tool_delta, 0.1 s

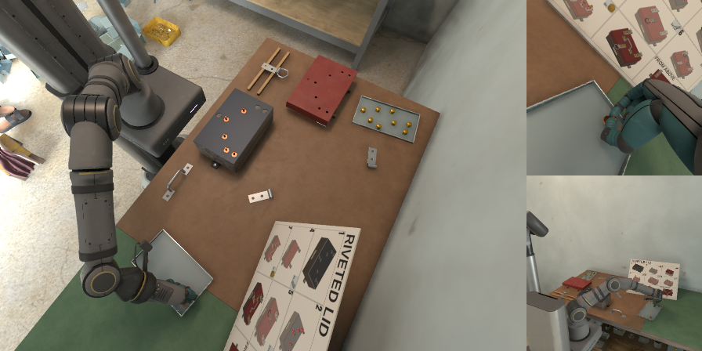R -202 691 -57, 13 99 -2, 89 -12 -44, 0, tips 14 31 91, 16 45 92, 5 37 57. Base. Camera 702, -1 94 35, 100 1 0

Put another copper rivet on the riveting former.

R540501474501501485500t500502499i500498499m500500499
